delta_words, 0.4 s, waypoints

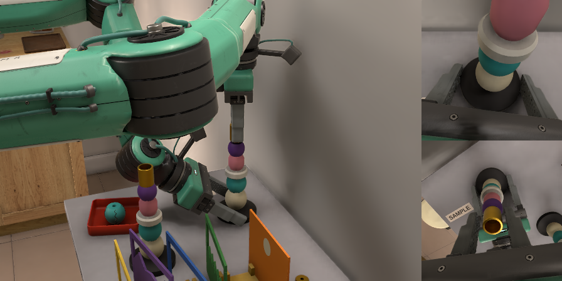R 40 415 892, 0 100 -1, -1 -1 -100, 34. L 37 576 891, 82 57 10, 12 0 -99, 76. Camera 590, -1 44 90, 100 2 0

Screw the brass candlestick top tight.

R right 1 up 1 near 1 ccw 56 L right 0 tipaway 0 close 10
